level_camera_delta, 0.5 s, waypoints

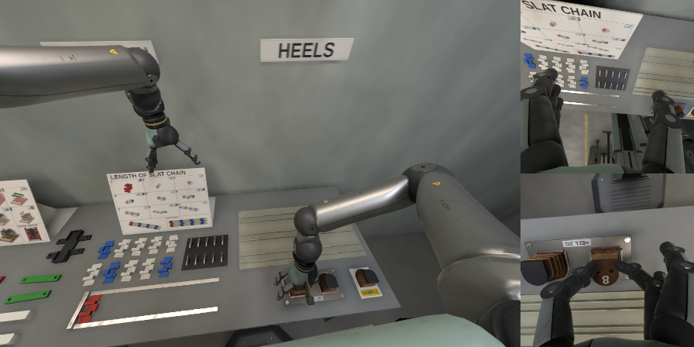R 137 705 162, 3 98 -18, -99 1 -11, 23, tips 0 -23 144, 23 77 145, 0 18 145, -23 77 145. L -301 396 465, 0 100 0, 99 0 14, 126, tips 0 76 145, 23 -74 147, 0 -74 147, -23 -74 147. Base. Camera 1593, 0 69 72, 100 0 0

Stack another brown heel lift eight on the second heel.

R500508498500500500485t500508497i500500500m500488495r500500500 L500500500 B500500500
